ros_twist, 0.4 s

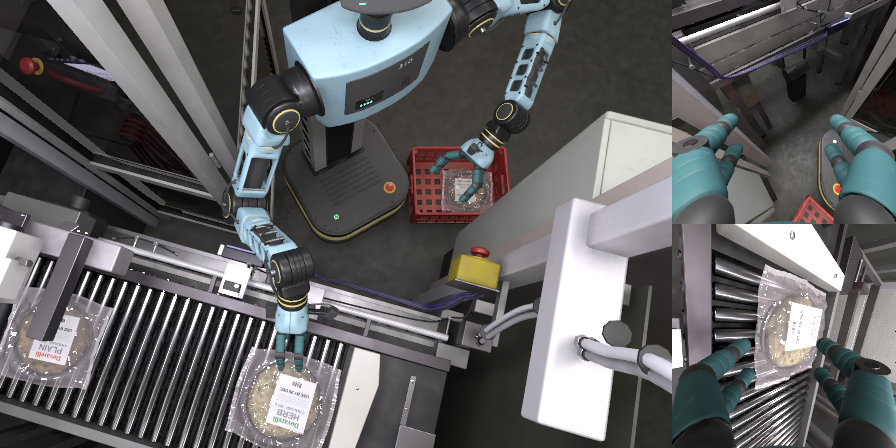R 507 -447 983, 58 -38 -72, 60 -40 69, 68, tips 19 -42 131, 19 42 131, -19 42 131, -19 -42 131. L 335 108 834, 22 -79 -57, -98 -17 -14, 95, tips 18 55 131, 19 -56 131, -19 -55 131, -19 55 131. Camera 525 -363 2010, -20 12 -97, 49 87 1

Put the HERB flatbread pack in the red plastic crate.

right_twist: {linear: {x: 0.006, y: -0.002, z: -0.115}, angular: {x: -0.03, y: -0.05, z: 0.00}}
right_gripper: {position: 0.068}
right_thumb: {thumb_x: 0.000, thumb_y: 0.000, thumb_z: 0.000}
right_index: {index_x: 0.000, index_y: 0.000, index_z: 0.000}
right_middle: {middle_x: 0.000, middle_y: 0.000, middle_z: 0.000}
right_ring: {ring_x: 0.000, ring_y: 0.000, ring_z: 0.000}
left_twist: {linear: {x: 0.001, y: -0.002, z: 0.001}, angular: {x: -0.01, y: -0.02, z: 0.00}}
left_gripper: {position: 0.094}
left_thumb: {thumb_x: 0.000, thumb_y: 0.000, thumb_z: 0.000}
left_index: {index_x: 0.000, index_y: 0.000, index_z: 0.000}
left_middle: {middle_x: 0.000, middle_y: 0.000, middle_z: 0.000}
left_ring: {ring_x: 0.000, ring_y: 0.000, ring_z: 0.000}
